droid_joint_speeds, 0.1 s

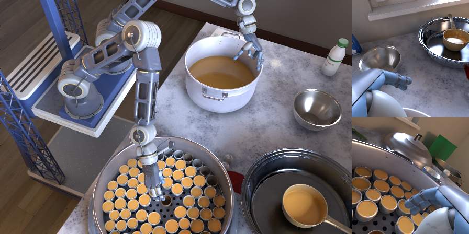R joints -23 47 -54 126 -15 -18 85, 659 -364 892, 32 -2 -95, 31 -94 13, 52, tips 13 7 105, 20 72 105, 5 71 105, -8 34 55. L joints 25 36 10 79 36 53 -14, 791 192 1058, -17 -61 -77, -96 -9 28, 81, tips 13 10 103, 20 -89 104, 6 -90 106, -9 -34 55. Torso joints 512. Camera 894 -790 1973, -23 55 -80, 93 38 -1

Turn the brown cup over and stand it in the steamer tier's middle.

[-0.23, -0.59, -0.29, 0.12, -0.15, 0.36, -0.25, 0.35, 0.000, 0.000, 0.000, 0.000, 0.000, 0.000, 0.000, 0.000, 0.000, 0.000, 0.000, 0.000, 0.00, 0.00, 0.00, 0.00, 0.00, 0.00, 0.00, 0.00, 0.000, 0.000, 0.000, 0.000, 0.000, 0.000, 0.000, 0.000, 0.000, 0.000, 0.000, 0.000, -0.001]
